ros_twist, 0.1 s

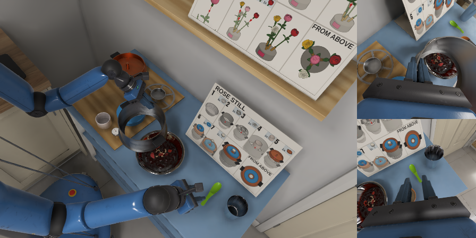R 612 -340 185, 69 1 -72, 1 -100 0, 30. L 603 79 190, 52 -38 -77, -60 -80 -1, 8. Base. Camera 389 -522 1050, 28 47 -83, 90 -42 6

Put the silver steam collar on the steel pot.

right_twist: {linear: {x: 0.000, y: 0.000, z: 0.000}, angular: {x: 0.00, y: 0.00, z: 0.00}}
right_gripper: {position: 0.030}
left_twist: {linear: {x: 0.083, y: -0.216, z: -0.027}, angular: {x: 0.00, y: 0.00, z: 0.00}}
left_gripper: {position: 0.000}
cmd_vel: {linear: {x: 0.000, y: 0.000}, angular: {z: 0.00}}
